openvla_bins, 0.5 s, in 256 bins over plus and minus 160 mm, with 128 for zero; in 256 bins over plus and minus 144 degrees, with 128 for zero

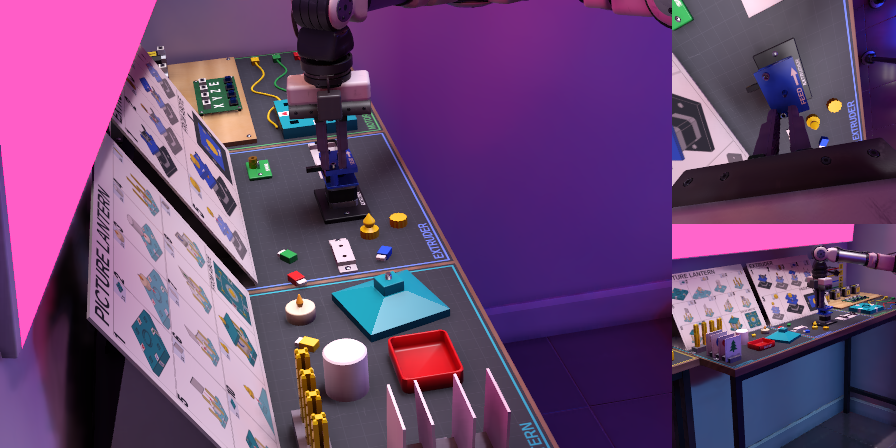R -3 -91 1565, 6 87 48, 100 -7 -1, 13. Camera 763, -7 -87 -48

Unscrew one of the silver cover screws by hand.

128 128 128 127 118 123 0
